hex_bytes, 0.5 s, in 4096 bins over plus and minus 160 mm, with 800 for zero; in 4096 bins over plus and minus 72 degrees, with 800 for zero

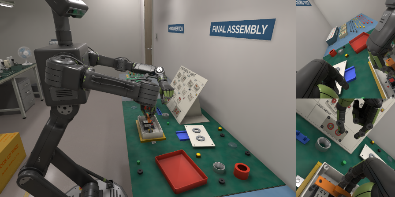R -7 487 956, 2 100 1, 99 -2 17, 6, tips 15 37 124, 23 58 125, 5 59 125, -10 42 56, -22 41 51. L 95 436 1034, -1 95 -32, -32 30 90, 14, tips 15 -26 125, 15 -67 126, 6 -43 74, -10 -40 66, -22 -39 59. Base. Camera 564, 0 37 93, 100 1 0

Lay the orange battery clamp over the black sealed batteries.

7FA7F19867D580A800FFF8097F08098008008008027EE7FC80680E7F8800800800800800800800800800DBB800800800800800800800800800800800800800800800800800800
